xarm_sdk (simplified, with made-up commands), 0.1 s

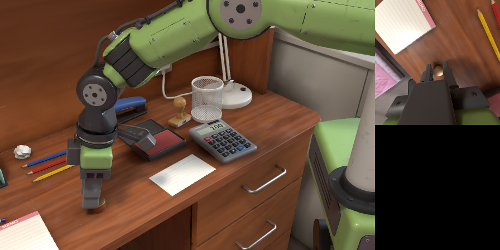R 65 576 796, -7 19 -98, 94 34 0, 28. Camera -459 350 1285, 85 7 -53, 9 -100 0
arm.set_servo_cartesian([64.6, 575.7, 796.0, -179.8, -11.9, 110.0])
arm.set_gripper_position(252)

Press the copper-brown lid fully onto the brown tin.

arm.set_servo_cartesian([64.5, 575.7, 796.1, -179.8, -11.9, 110.0])
arm.set_gripper_position(3)
